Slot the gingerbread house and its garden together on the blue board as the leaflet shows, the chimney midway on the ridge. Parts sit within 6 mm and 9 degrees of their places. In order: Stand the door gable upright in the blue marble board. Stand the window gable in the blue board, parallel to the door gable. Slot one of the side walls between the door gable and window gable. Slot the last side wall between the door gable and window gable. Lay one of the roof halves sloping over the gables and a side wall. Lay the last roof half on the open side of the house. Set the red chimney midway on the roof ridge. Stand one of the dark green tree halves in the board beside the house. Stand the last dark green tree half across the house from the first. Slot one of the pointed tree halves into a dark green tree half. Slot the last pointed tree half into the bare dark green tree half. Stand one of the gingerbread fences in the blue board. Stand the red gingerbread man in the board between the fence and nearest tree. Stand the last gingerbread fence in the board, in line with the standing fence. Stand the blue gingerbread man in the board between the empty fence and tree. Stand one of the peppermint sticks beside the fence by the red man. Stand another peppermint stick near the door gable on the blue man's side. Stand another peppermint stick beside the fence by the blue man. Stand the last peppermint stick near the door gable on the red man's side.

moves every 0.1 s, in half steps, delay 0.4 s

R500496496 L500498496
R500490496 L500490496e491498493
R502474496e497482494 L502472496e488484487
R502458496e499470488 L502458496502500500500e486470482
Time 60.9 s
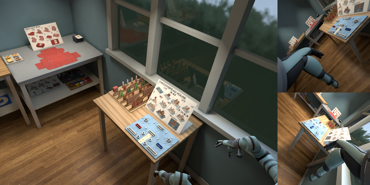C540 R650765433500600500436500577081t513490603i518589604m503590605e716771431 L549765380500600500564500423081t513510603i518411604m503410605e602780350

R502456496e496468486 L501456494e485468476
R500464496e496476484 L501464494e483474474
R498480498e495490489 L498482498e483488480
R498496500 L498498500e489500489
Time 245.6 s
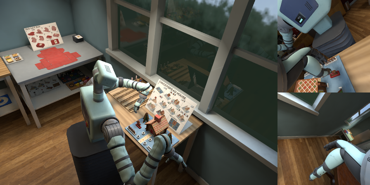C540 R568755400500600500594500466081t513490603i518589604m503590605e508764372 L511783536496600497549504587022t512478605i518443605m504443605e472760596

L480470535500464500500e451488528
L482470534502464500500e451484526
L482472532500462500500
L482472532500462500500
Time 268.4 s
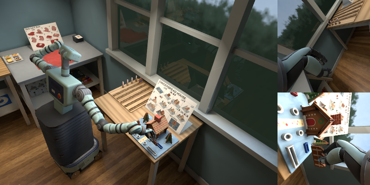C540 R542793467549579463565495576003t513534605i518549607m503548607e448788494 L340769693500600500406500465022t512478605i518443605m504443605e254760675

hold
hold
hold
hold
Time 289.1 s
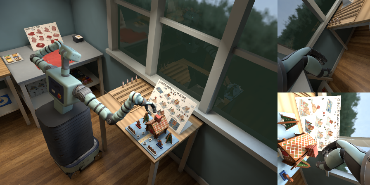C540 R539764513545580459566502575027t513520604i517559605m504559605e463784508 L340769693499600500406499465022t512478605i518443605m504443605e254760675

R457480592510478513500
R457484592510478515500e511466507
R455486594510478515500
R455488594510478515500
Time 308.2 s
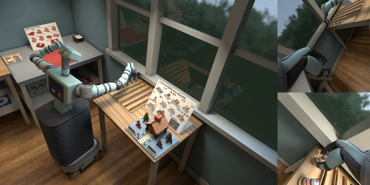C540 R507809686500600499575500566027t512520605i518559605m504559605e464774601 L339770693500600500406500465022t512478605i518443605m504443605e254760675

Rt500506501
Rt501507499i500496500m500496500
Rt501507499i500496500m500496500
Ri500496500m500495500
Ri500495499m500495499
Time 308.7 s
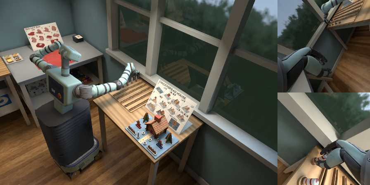C540 R507809686500600499575500566019t513524605i518556606m503556606e464775601 L339770693500600500406500465022t512478605i518443605m504443605e254760675

Ri500495499
Rm501497499
Rt499503499i499495499m501496498
Rt499505499i499495499m501495498
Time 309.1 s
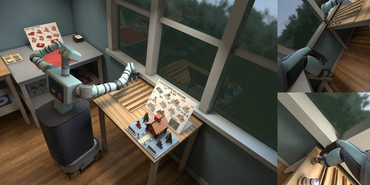C540 R507809686500600499575500566009t514531605i518552606m503552606e464774601 L339769693500600500406500465022t512478605i518443605m504443605e254760675

Rt499507498i499495498m500494498
R498494496t499509498
R498484496t499511497
R500472496t499512497m500496499
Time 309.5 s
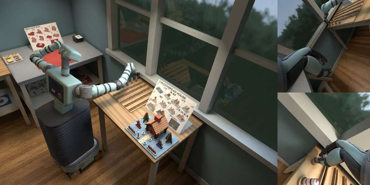C540 R507809686500600499575500566006t513530605i518548606m504548605e464774601 L339770693500600500406500465022t512478605i518443605m504443605e254760675

R500464496
R500464496
R500476496
hold
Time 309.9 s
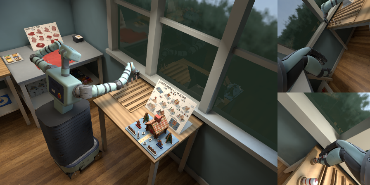C540 R507808686500600499575500566005t513530605i517548605m503547605e464774601 L339770693500600500406500465022t512478605i518443605m504443605e254760675

hold
hold
R491474491
R483450480
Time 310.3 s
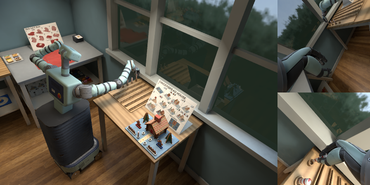C540 R507802686500600499575500566004t513532605i518548605m503548606e465771602 L339770693500600500406500465022t512478605i518443605m504443605e254760675

R480438454
R481436430
R485442411500504502500
R490450400500510502500e539504427
R495460396498516500500
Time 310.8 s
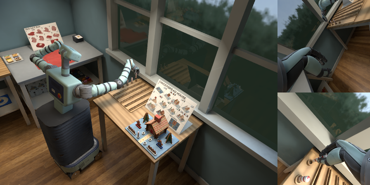C540 R506797685501600499575500566004t513532605i518548605m503548606e466771600 L339770693500600500406500465022t512478605i518443605m504443605e254760675

R497466394498520502500
R499468391498524502500
R503472389496526502500
R505478389496526502500
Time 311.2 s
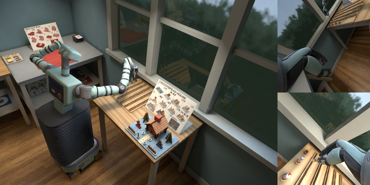C540 R502785667501600501578499563004t513532605i518548605m503548606e474773585 L339770693500600500406500465022t512478605i518443605m504443605e254760675

R505480391498528502500
R507482388498530502500
R507484388498530500500
R509486390498530500500
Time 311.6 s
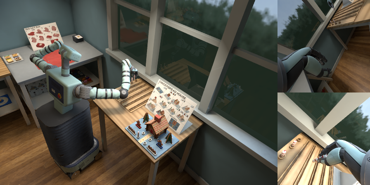C540 R502779645501600500587499549004t513532605i518548605m503548606e480771567 L339769693500600500406500465022t512478605i518443605m504443605e254760675

R509488390498530502500e483458407
R511490388498532502500e472452405
R513492390498532502500e463444408
R511492404498528502500e458440422
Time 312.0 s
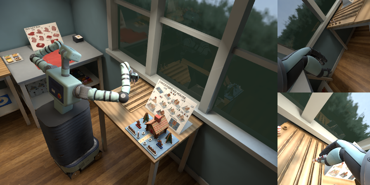C540 R503776624501600500595499532004t513532605i518548605m503548606e482763546 L340769693500600500406500465022t512478605i518443605m504443605e254760675

R508496420498524502500e456438439
R507494429498522500500e431382448
R509496422498522500500e397330466
R511494404498526500500e397362478
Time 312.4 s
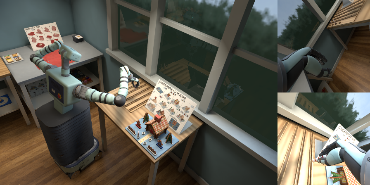C540 R506774597500600499600500507004t513532605i518548605m503548606e476751524 L340769693500600500406500465022t512478605i518443605m504443605e254760675

R513492390500532500500e416424476
R517498387500534500500
R521502391500532500500
R521504391498530500500e462486483
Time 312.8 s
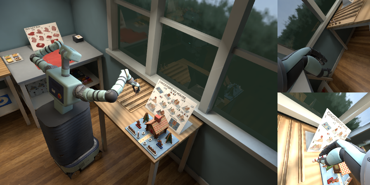C540 R508774581499600498599501490004t513532605i518548605m503548606e460726513 L340769693499600500406499465022t512478605i518443605m504443605e254760675

R521506393498530500500e473502477
R521508393498530500500e482504482
R523510394498530500500e487500490
R526512396498528500500e493500495
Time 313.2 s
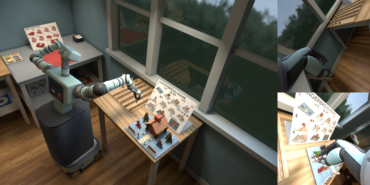C540 R511774557499600498594501467004t513532605i518548605m503548606e443713508 L339769693500600500406500465022t512478605i518443605m504443605e254760675

R528516398498526500500e502506496
R532518397498526500500
R534522401498524500500
R537528403498522500500
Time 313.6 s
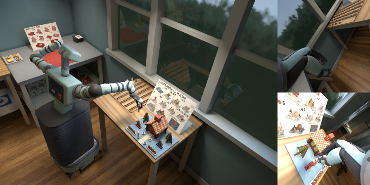C540 R516776533498600499584501446004t513532605i518548605m503548606e438713504 L340769693500600500406500465022t512478605i518443605m504443605e254760675

R543536408498516500500
R548544416498510498500
R552550433
R555556453
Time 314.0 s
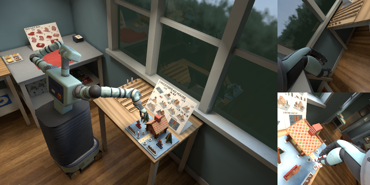C540 R523780511497600499572502431004t513532605i518548605m503548606e439714504 L340769693500600500406500465022t512478605i518443605m504443605e254760675

R545554474
R531548492
R514530502
hold
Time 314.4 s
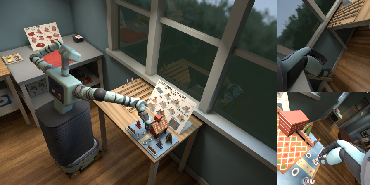C540 R533790493497600499566501425004t513532605i518548605m503548606e448721504 L340769693500600500406500465022t512478605i518443605m504443605e254760675

R498498502
hold
hold
hold
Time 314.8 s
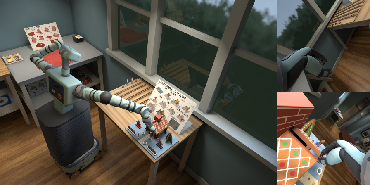C540 R540800489497600499566501425004t513532605i518548605m503548606e455729506 L340769693499600500406500465022t512478605i518443605m504443605e254760675

R498498502
hold
R498496502
hold
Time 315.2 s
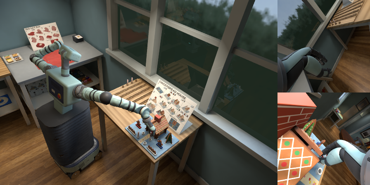C540 R540800489497600498566501425004t513532605i518548605m503548606e456729506 L340769693500600500406500465022t512478605i518443605m504443605e254760675

hold
R498508498500502500500
R498518496500502502500
R498522498
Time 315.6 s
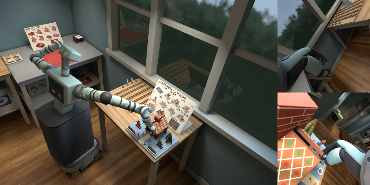C540 R540800490497600498566501425004t513532605i518548605m503548606e456729506 L340769693500600500406500465022t512478605i518443605m504443605e254760675

R498524500
R498522498
R498520498
hold
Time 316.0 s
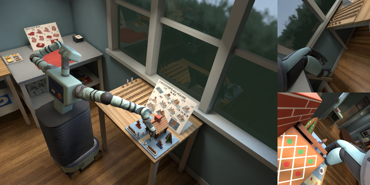C540 R540803489496600498565501424004t513532605i518548605m503548606e457730506 L340769693500600500406500465022t512478605i518443605m504443605e254760675

R498500500
hold
hold
Rt499500499i500499500m500500499
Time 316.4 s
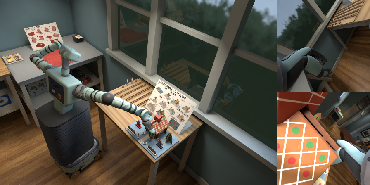C540 R540808489496600498566501424004t513532605i518548605m503548606e458732507 L340769693500600500406500465022t512478605i518443605m504443605e254760675

Rt500499500i500499500m500499500
Ri500501500m500501500
R498494498t500499500i500502500m500502500
R498476500t500499500i500503500m500503500
R500456500t500498500i500503500m500503500
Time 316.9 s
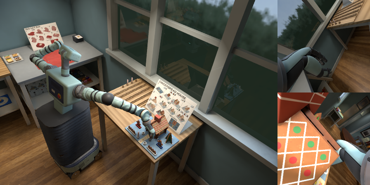C540 R540808490496600498566501424005t513531605i518548605m503549606e459732507 L340769693500600500406500465022t512478605i518443605m504443605e254760675

R500450500t500492500i500508500m500507500
R498454500t500490499i500509500m500508499
R498470500t500492499i500506500
Rt500496499i500502500m501503499
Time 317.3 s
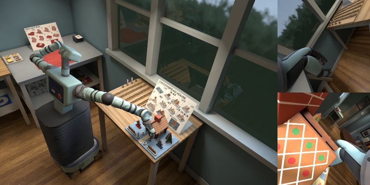C540 R540808490496600498566501425008t513529605i518550605m503550606e458731507 L340769693499600500406500465022t512478605i518443605m504443605e254760675

hold
hold
hold
hold
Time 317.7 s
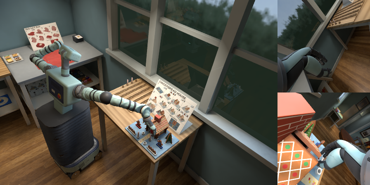C540 R540798490496600498566501424023t512522605i518558605m503557606e456729506 L340769693500600500406500465022t512478605i518443605m504443605e254760675

R496496498
hold
R498496498
hold
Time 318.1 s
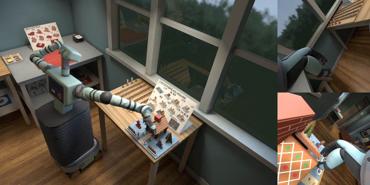C540 R540798490496600498566501424026t512520604i518559605m504559605e456729506 L340769693499600500406500465022t512478605i518443605m504443605e254760675

hold
hold
hold
hold
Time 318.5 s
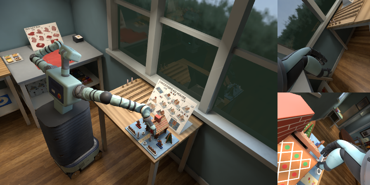C540 R540798490496600498566501424026t512520604i518559605m504559605e456728506 L340769693500600500406500465022t512478605i518443605m504443605e254760675

R498496498e497510490
Re494518483
Re496518484
Re497516488
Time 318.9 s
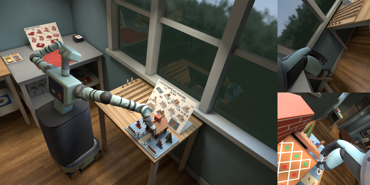C540 R540798490496600498566501424026t512520604i518559605m504559605e456729506 L340769693500600500406500465022t512478605i518443605m504443605e254760675

Re497518488
Re496520486
Re497520488
Re497520490
